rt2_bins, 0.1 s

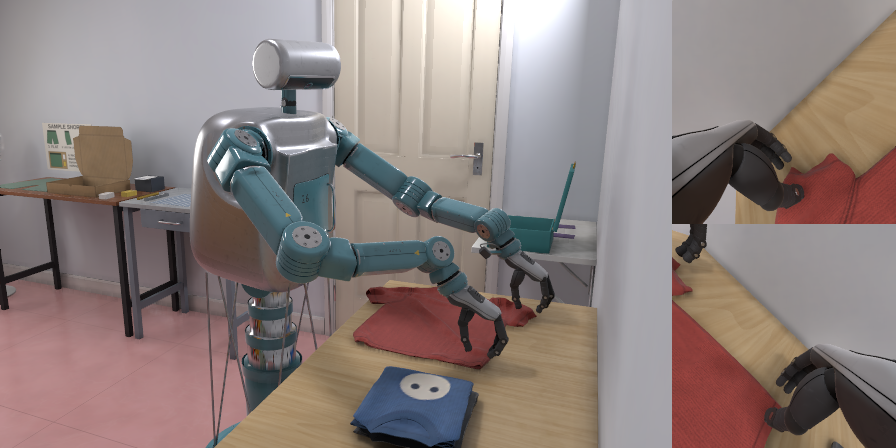R 609 -159 40, 0 0 -100, 100 0 0, 33, tips 15 23 124, 21 71 126, 4 71 126. L 675 135 38, 0 0 -100, -100 0 0, 34, tips 15 -22 125, 21 -71 126, 4 -71 125. Base. Camera 799 -1299 580, -40 88 -24, 91 42 0

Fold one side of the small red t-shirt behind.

0 128 128 123 128 128 128 169 128 128 128 128 128 128 128 128 128 128 128 124 128 128 128 165 128 128 128 128 128 128 128 128 128 128 128 128
